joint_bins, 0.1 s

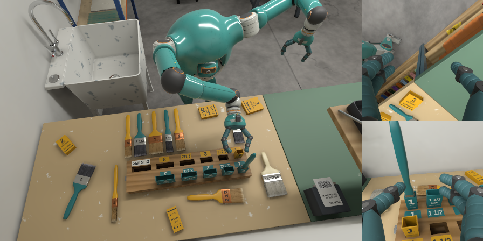R joints 138 44 -115 112 -142 92 37, 638 -117 191, 91 -33 -27, -33 -94 2, 54, tips 0 -36 145, 12 35 147, -12 35 147. L joints 138 132 -93 133 -69 104 62, 279 428 176, -1 0 -100, 85 52 -1, 92, tips 0 55 146, 12 -54 147, -12 -54 147. Torso joints 397. Base. Camera 842 -411 1010, -46 14 -88, 37 93 -5

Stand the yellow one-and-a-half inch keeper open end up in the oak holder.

129 144 130 119 151 107 101 114 128 128 128 128 128 128 128 128 128 128 128 127 128 128 128 128 187 128 128 128 128 128 128 128 128 128 128 128 128 128
